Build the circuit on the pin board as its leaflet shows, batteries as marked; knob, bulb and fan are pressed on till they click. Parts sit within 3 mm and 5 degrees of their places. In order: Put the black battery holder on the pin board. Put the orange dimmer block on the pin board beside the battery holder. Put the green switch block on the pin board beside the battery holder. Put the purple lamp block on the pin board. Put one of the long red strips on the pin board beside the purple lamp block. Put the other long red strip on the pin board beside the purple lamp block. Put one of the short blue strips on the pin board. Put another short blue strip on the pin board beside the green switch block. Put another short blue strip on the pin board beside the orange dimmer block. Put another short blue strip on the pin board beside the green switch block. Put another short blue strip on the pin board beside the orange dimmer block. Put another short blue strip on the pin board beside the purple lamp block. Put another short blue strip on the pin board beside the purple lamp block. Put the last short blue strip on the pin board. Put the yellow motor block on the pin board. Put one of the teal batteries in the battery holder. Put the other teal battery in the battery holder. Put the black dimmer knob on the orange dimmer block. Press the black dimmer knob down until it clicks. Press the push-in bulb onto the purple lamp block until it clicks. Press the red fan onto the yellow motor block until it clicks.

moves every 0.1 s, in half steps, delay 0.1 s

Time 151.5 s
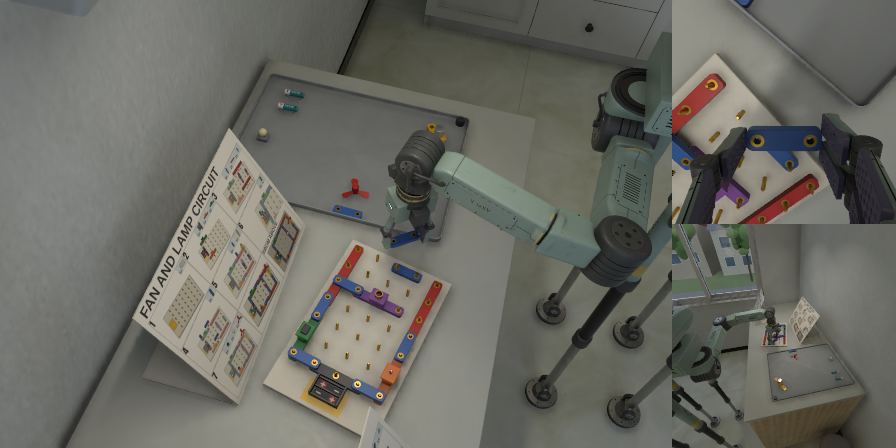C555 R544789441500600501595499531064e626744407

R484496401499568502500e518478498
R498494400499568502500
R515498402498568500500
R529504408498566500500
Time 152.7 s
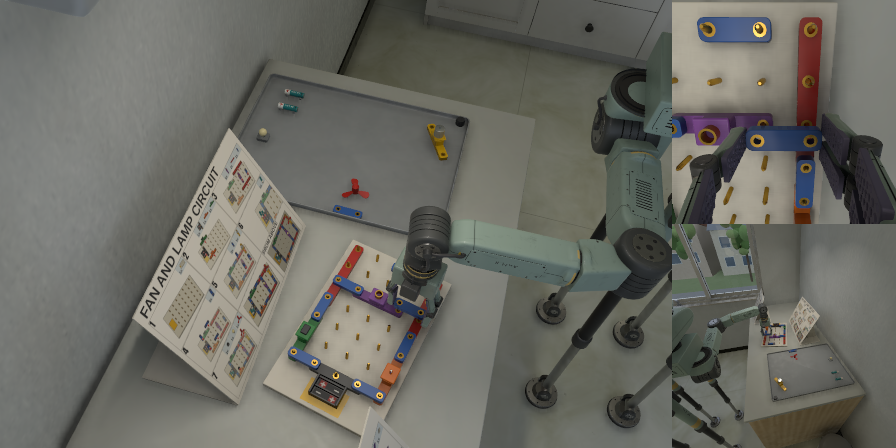C555 R547795407500600500589500454064e637747403

R502514500
R500512500500500498500
R500514500
R500516502
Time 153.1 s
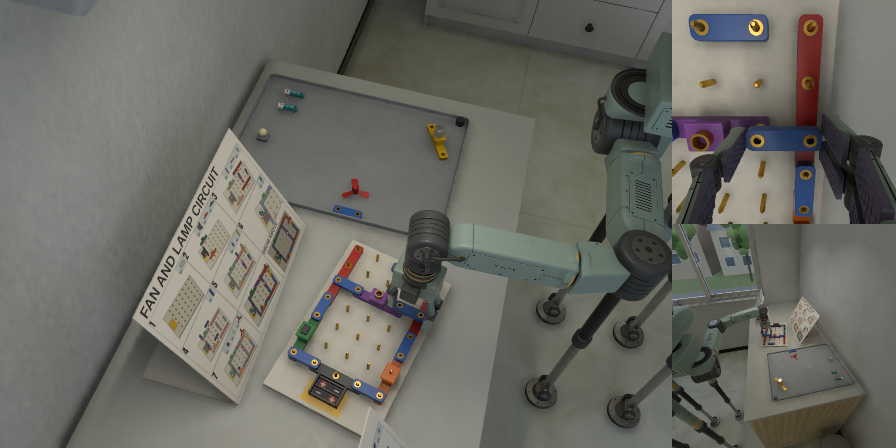C555 R547798407501600500589500454064e637748403

R500518500
R500514500
R500508500
hold
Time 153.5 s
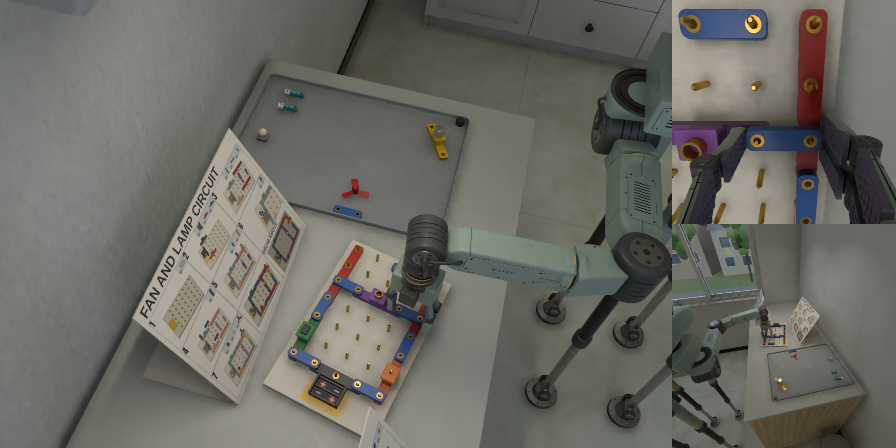C555 R547801407500600500589500454064e637750403

R500502500500500500500
hold
R500502500500500500510
R500502500500500500508
R500500500
R500492500
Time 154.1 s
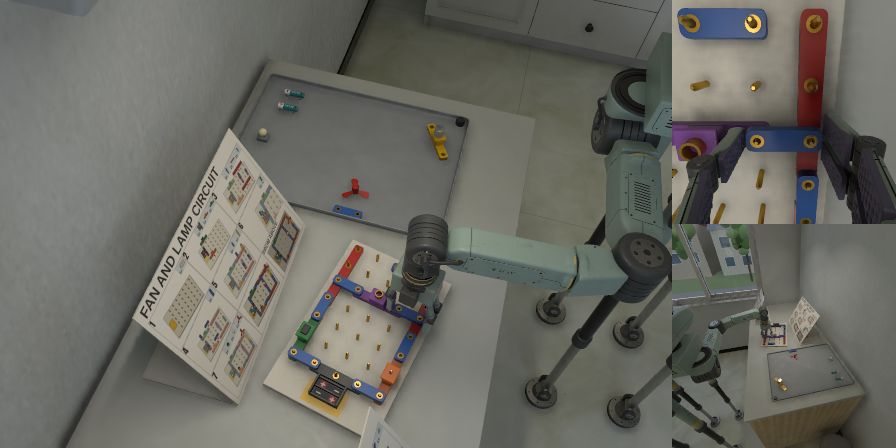C555 R547801407500600500589500454071e637750403

R500480502
R498458507
R493440514500496500500
R483448539500480500500
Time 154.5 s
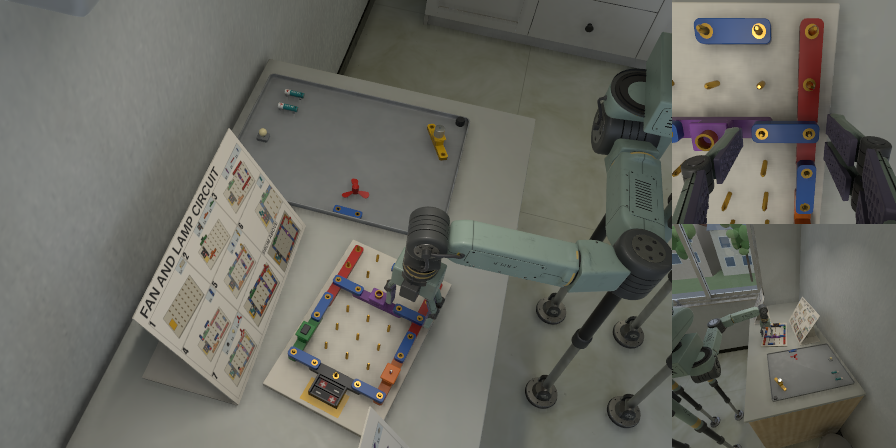C555 R547795408500600500589500454072e637748403

R473468566500460500460
R466484580500444500460
R466496580500436500460
R468502580500432500461
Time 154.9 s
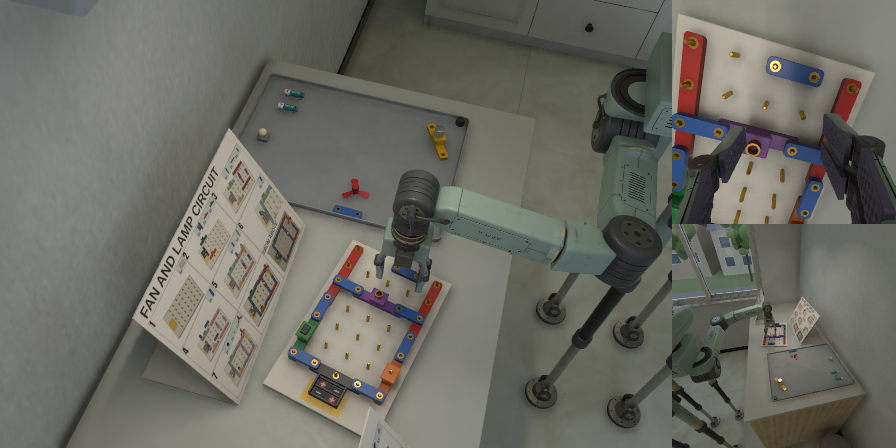C555 R541788422500600500599500484063e630742406

R467504582500430500500
R464502581500432500500
R466502578500434502500
R466502580502432501500
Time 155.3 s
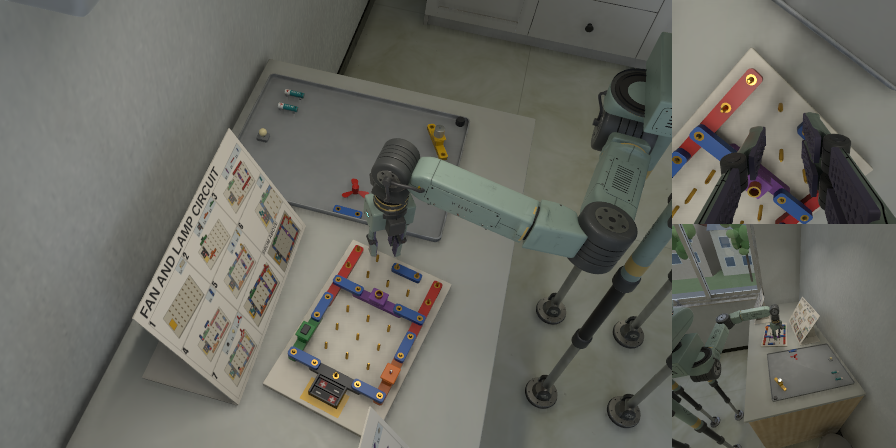C555 R534789439500600499594500535028e620739410

R466504580502432501500
R466504580500432500500
R467504582500430500500
R468504580500432500500
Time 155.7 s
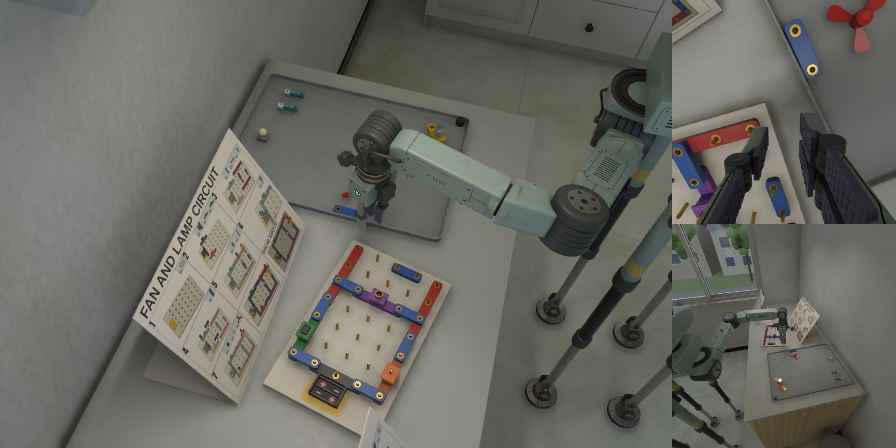C555 R526790457501600500565500576028e609736417

R469508576500436502500
R473522564500456502500
R479534548500480502500
R490526525500492500500
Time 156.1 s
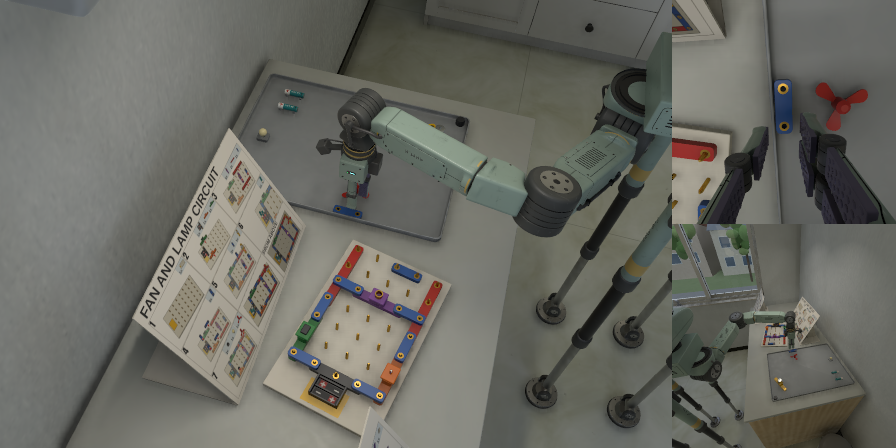C555 R520793472500600500531500595028e599735426

R496510509
hold
hold
R503518495500500500479
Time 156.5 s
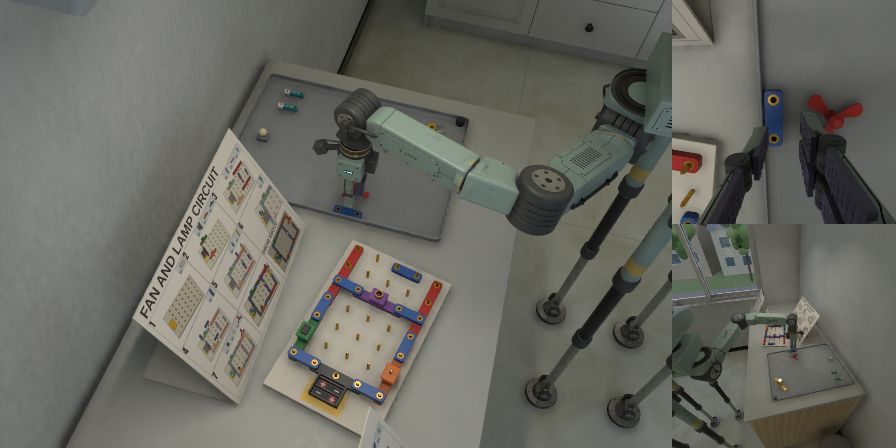C555 R519795474500600500529500596028e596736427

R504532491500500500473
R504526493
R501508498
hold
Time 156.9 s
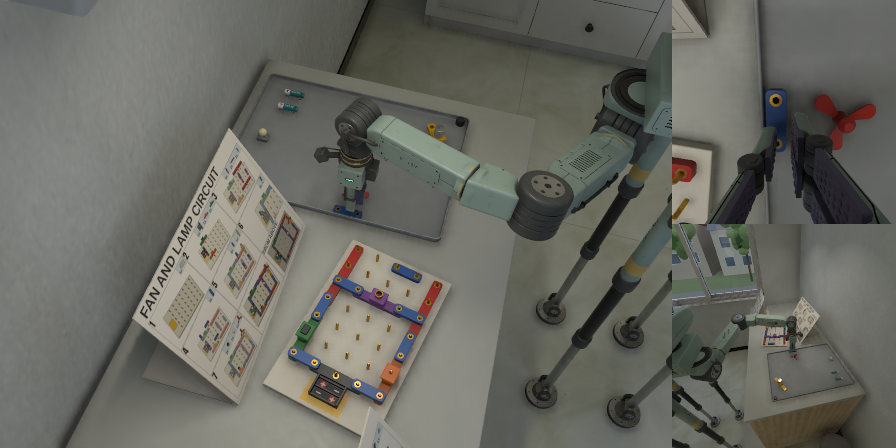C555 R520800473500600500529500596008e597738426

hold
hold
R500502500
R500512500
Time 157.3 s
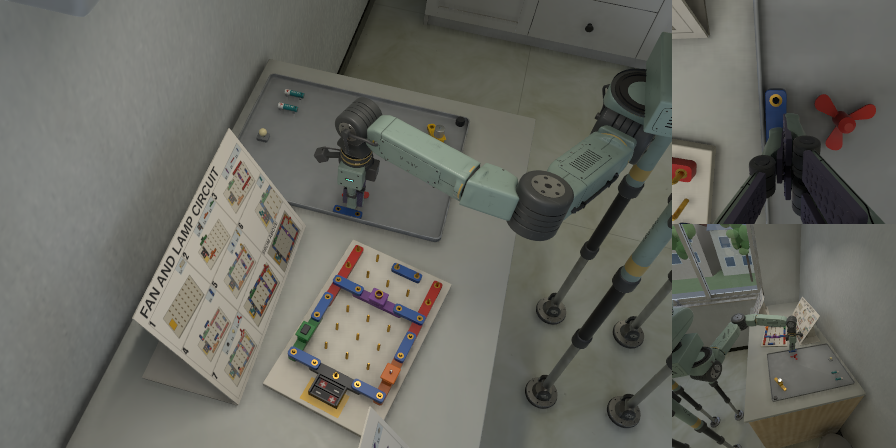C555 R520800473500600500529500596000e597738426

R500522500
R500522500e499518496
R500516500
hold
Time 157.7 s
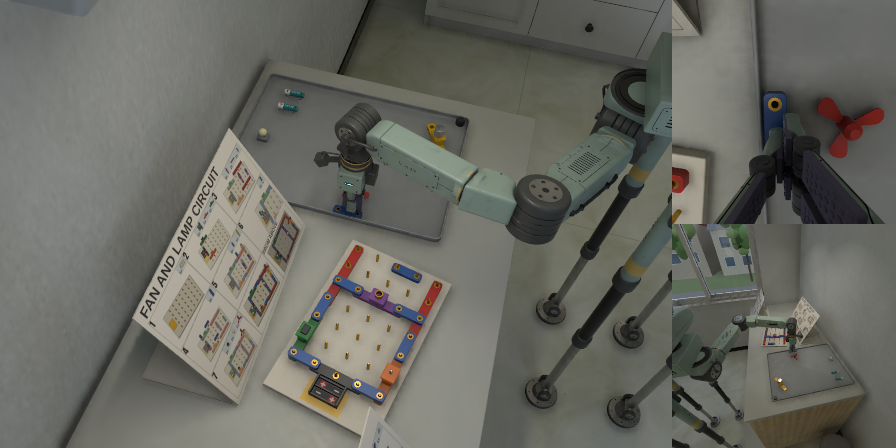C555 R520804473500600500529500596000e597741426

hold
R503502505
R506504509
R509504512
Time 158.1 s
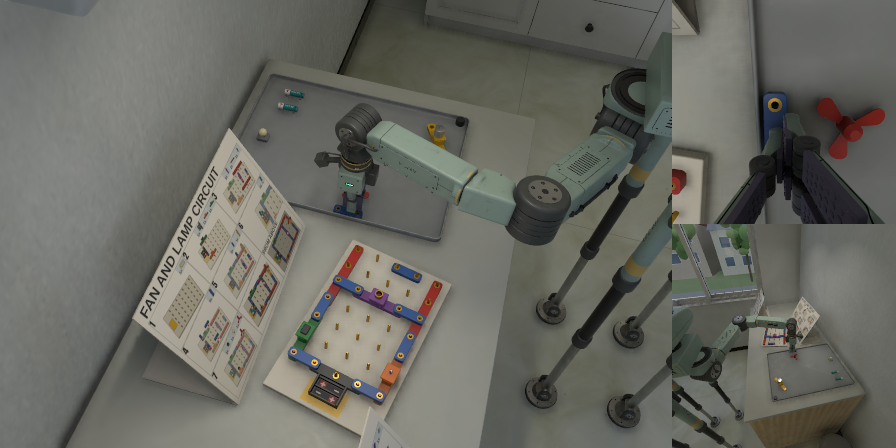C555 R520804474500600500529500596000e597741426

R509504512
R508504515
R508504515
hold
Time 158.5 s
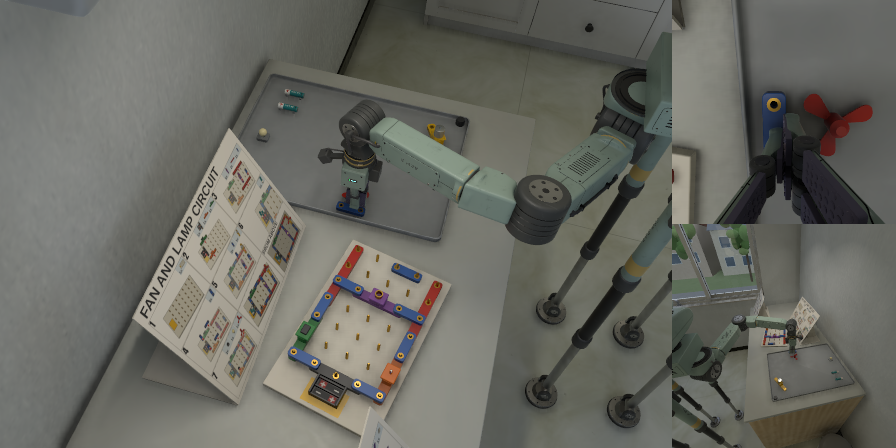C555 R522804476500600499529501596000e597741426

R503502503
R502498500
R500490500
R500474500
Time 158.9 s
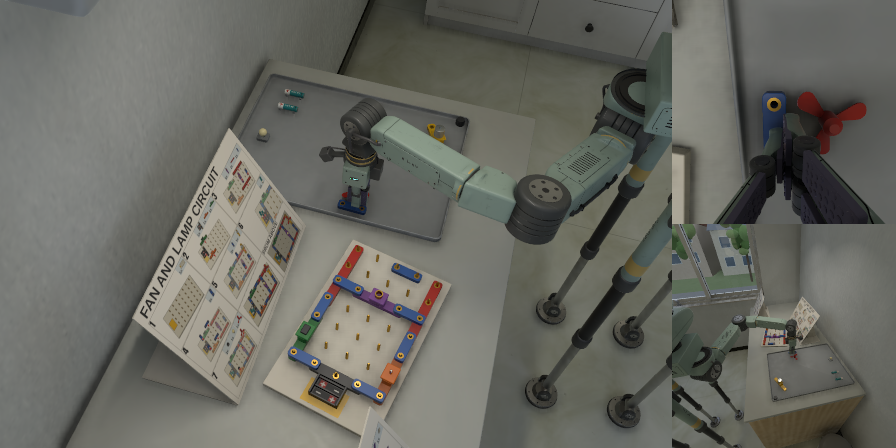C555 R522804477500600500529500596000e597741426

R500464500500504500500
R498474499500526500500
R498490499500548500540
R498496499500558500540
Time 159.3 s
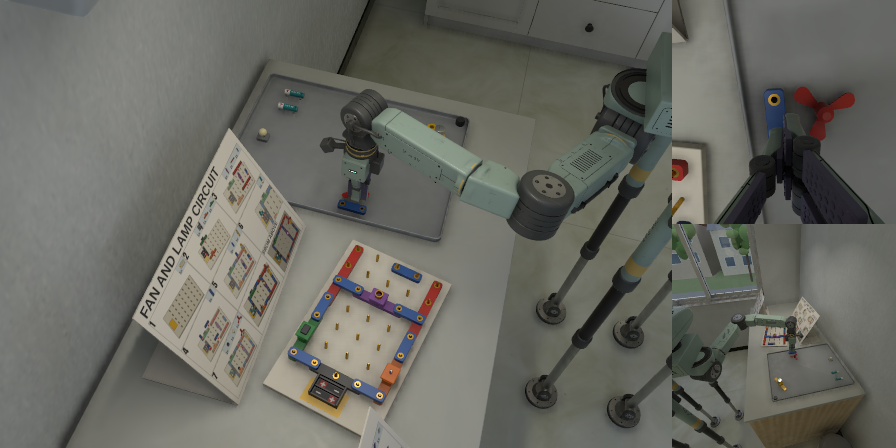C555 R522798477500600500541500591000e597738426

R498496499500560500540
R496496499500560500540
R496496499500560500540
R496496499500560500540
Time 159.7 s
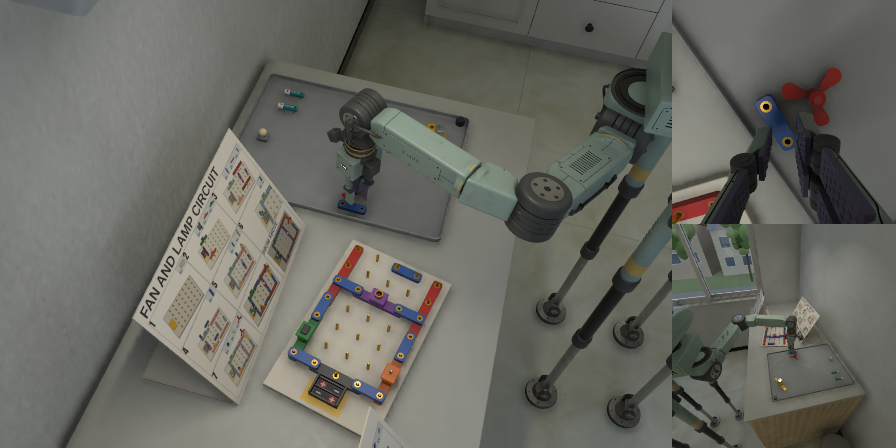C555 R521797477500600500576500564025e597740426

R498496499500560500540
R498496499500558500540
R496496499500558500500
R496496499500558500500
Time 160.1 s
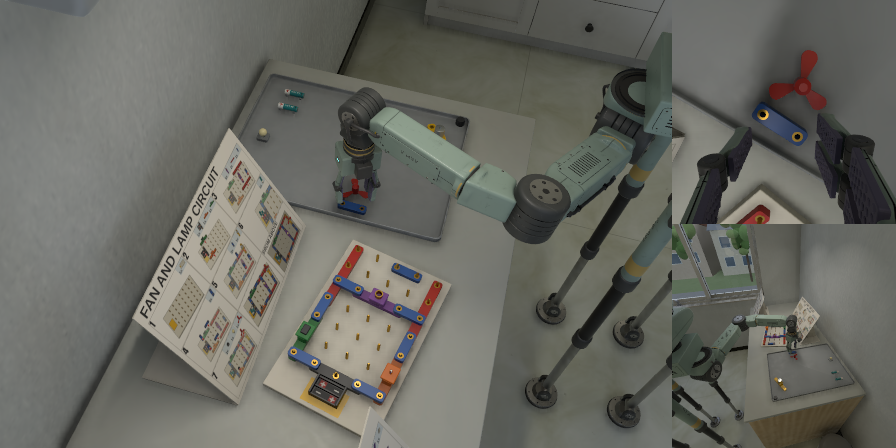C555 R521796476500600500597500524061e596741426

R498496499500560500500
R498496499500560500500
R498496499500554500500
R498498500500534500500
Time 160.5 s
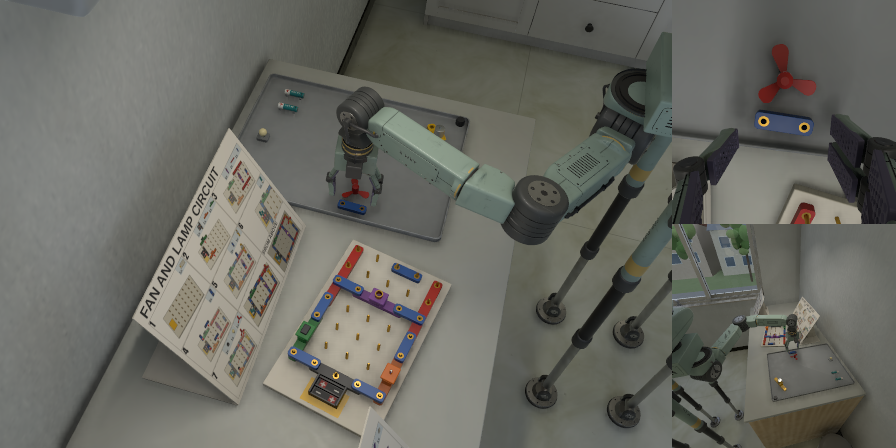C555 R520795476500600500598500481079e596742426

R498500500500514500500
hold
hold
R502520500
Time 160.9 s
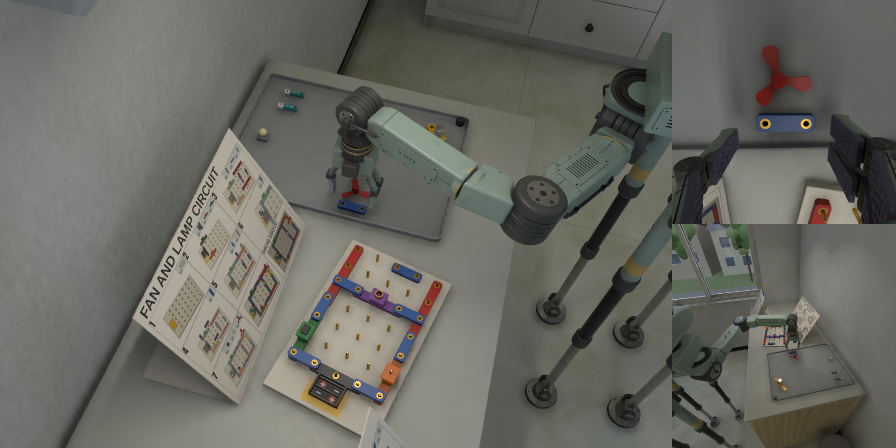C555 R520795476500600500595500470079e595743427

R502538500
R501542498
R501534498
R500526500
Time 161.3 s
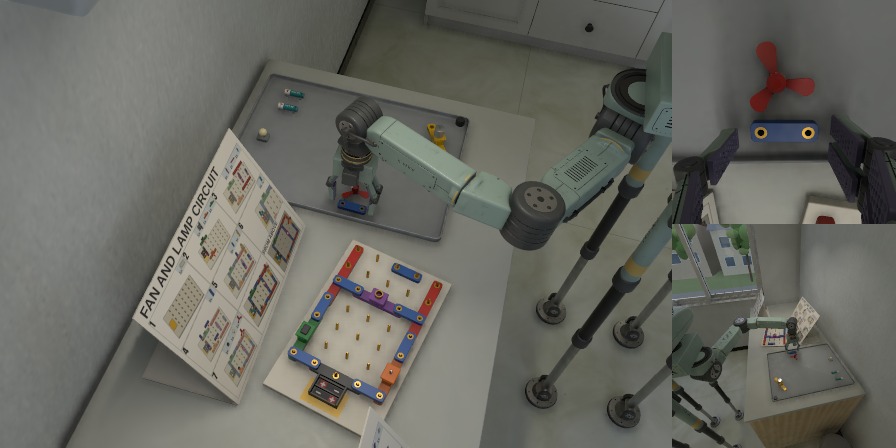C555 R520802476500600500595500470079e595746426

R500520500
R500510500
hold
hold
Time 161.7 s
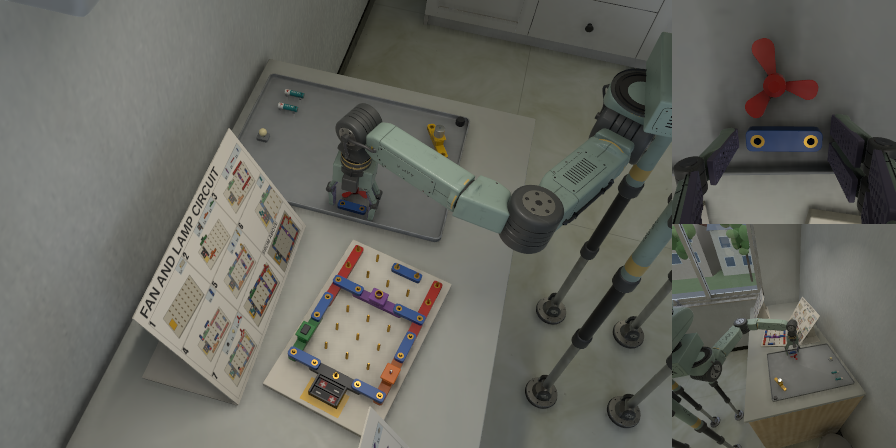C555 R520806476500600500595500470079e595748425

R500500500500500500477
hold
hold
hold
hold
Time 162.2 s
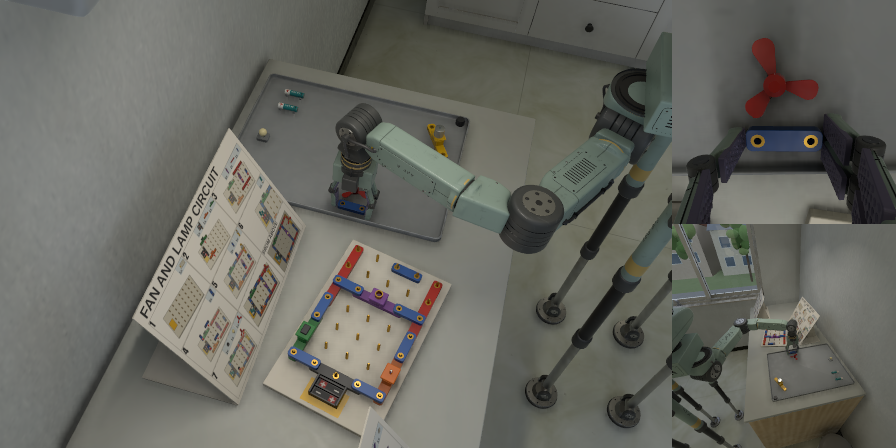C555 R520806476500600500595500470065e595748425

hold
hold
hold
R500494500
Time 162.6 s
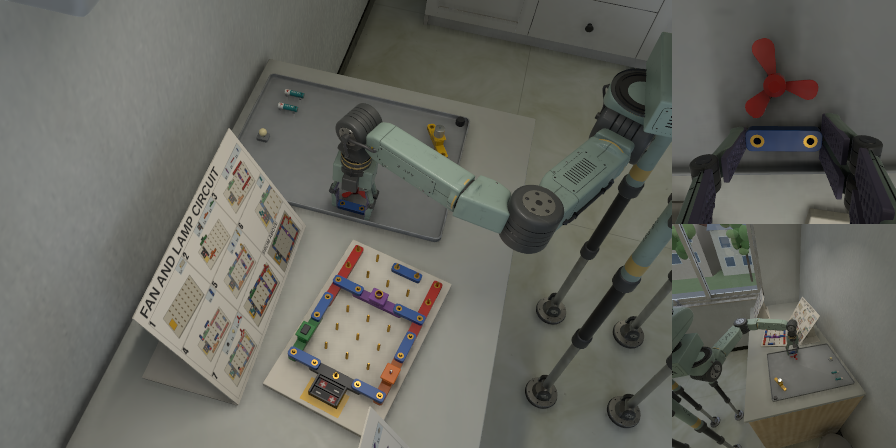C555 R520806476500600500595500470064e595748425

R500484500
R500472500
R500460500
R500464500
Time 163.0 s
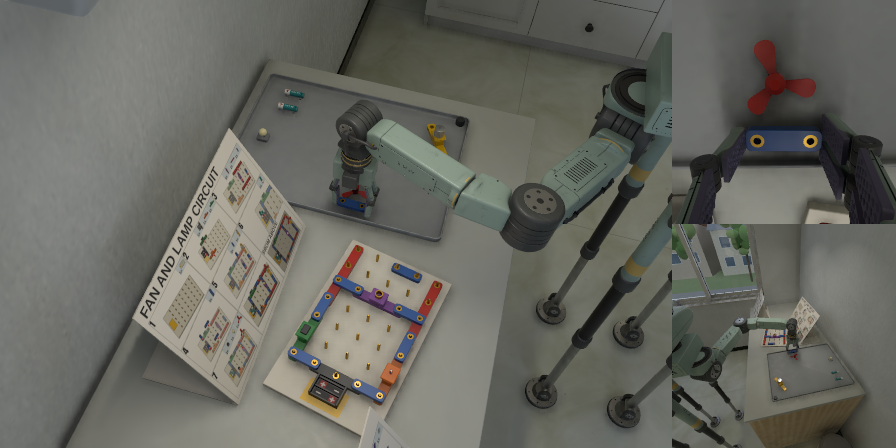C555 R520803476500600500596500470064e596746426

R500480500
hold
hold
R508478490
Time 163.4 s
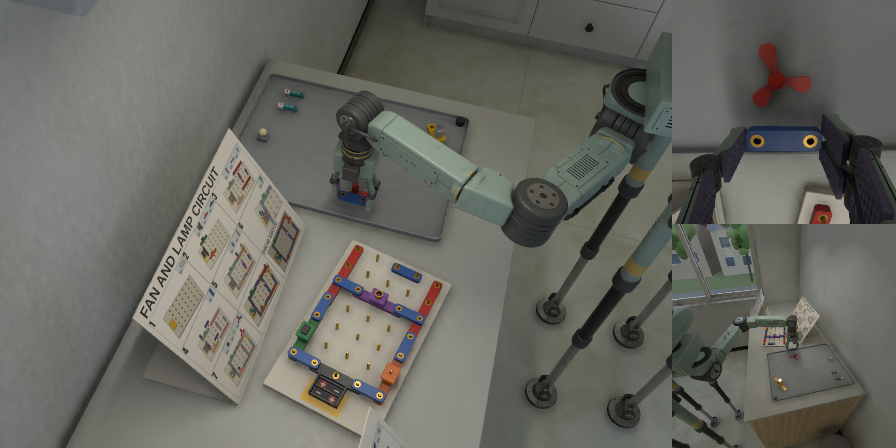C555 R520798476500600500595500470064e596744426

R519458475
R538462452500504500500
R552480434500508498500
R559490422500510498500
